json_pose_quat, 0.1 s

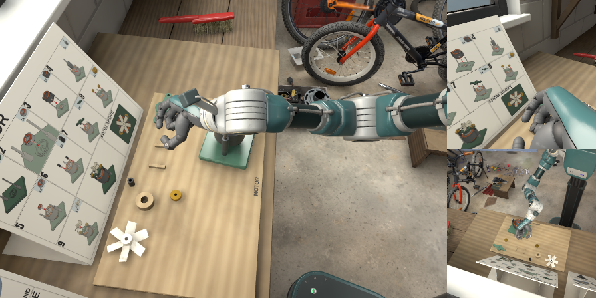R 633 -73 140, 49 46 -74, 67 -74 -1, 12, tips 17 28 106, 17 66 108, 6 44 74, -10 40 66, -22 39 60. Camera 365 280 721, 19 -53 -83, -93 -37 3
{"arm": {"position": [0.633, -0.073, 0.140], "rotation": [0.134, -0.872, -0.332, -0.335], "gripper": 0.012, "thumb": [0.017, 0.028, 0.106], "index": [0.017, 0.066, 0.108], "middle": [0.006, 0.044, 0.074], "ring": [-0.010, 0.040, 0.066], "little": [-0.022, 0.039, 0.060]}}

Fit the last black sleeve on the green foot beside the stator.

{"arm": {"position": [0.660, -0.028, 0.126], "rotation": [0.109, -0.894, -0.266, -0.343], "thumb": [0.017, 0.028, 0.107], "ring": [-0.010, 0.041, 0.065], "little": [-0.021, 0.039, 0.060]}}
